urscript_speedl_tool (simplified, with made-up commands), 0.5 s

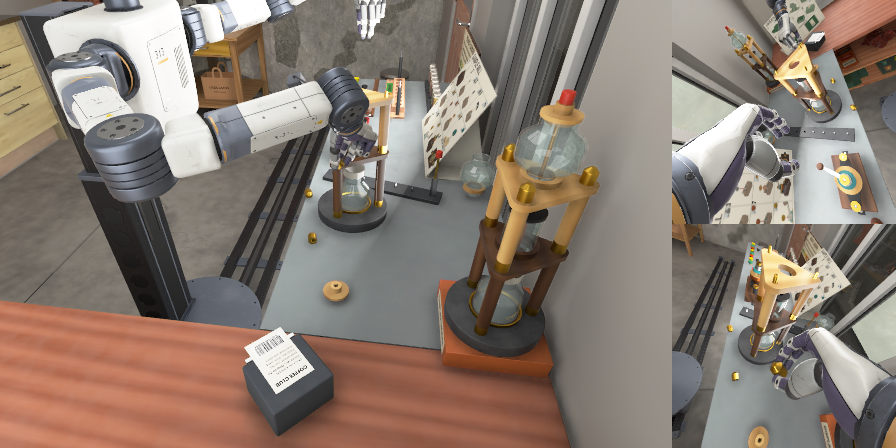R 7 428 773, -22 96 14, 53 0 85, 16, tips 15 31 124, 24 63 125, 5 61 125, -10 43 56, -22 42 51. L 78 287 1283, 0 100 0, -21 0 98, 45, tips 15 -16 125, 23 -77 125, 6 -77 125, -10 -40 66, -22 -39 60. Base. Camera 710, 0 61 79, 100 0 0

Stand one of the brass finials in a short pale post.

right: speedl(in_tool([0.089, 0.072, -0.137, -0.19, 0.54, 0.40]), a=5)
right: rq_move(252)
right: set_thumb([0.000, 0.000, 0.000])
right: set_index([0.000, 0.000, 0.000])
right: set_middle([0.000, 0.000, 0.000])
right: set_ring([0.000, 0.000, 0.000])
right: set_little([0.000, 0.000, 0.000])
left: speedl(in_tool([0.000, 0.000, 0.000, 0.00, 0.00, 0.00]), a=5)
left: rq_move(136)
left: set_thumb([0.000, 0.000, 0.000])
left: set_index([0.000, 0.000, 0.000])
left: set_middle([0.000, 0.000, 0.000])
left: set_ring([0.000, 0.000, 0.000])
left: set_little([0.000, 0.000, 0.000])
set_base([0.000, 0.000, 0.000])
